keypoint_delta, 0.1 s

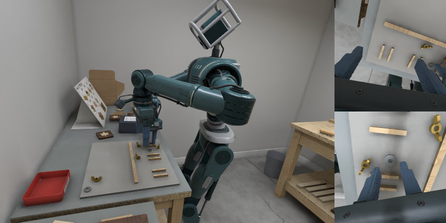R -56 446 812, 0 100 1, -82 0 -57, 34. L -70 302 595, 2 100 0, -37 1 93, 92. Base. Camera 498, 2 32 95, 100 -7 0

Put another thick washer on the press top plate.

R501504497499500500501500497 L500500500499499500499499500 B500500500
